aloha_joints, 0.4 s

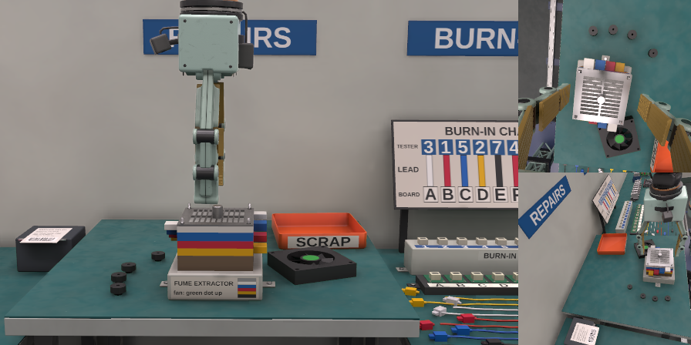R joints 27 40 108 0 31 -28, 696 -341 158, 2 -1 -100, 1 -100 1, 120. Torso joints 163. Base. Camera 613 602 334, 1 -99 -17, -100 -1 0
[0.474, 0.707, 1.879, 0.003, 0.538, -0.484, 0.68, 0.163, 0.000, 0.000, 0.000]

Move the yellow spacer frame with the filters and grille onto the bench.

[0.476, 0.774, 1.910, 0.003, 0.456, -0.486, 0.68, 0.163, 0.000, 0.000, 0.000]
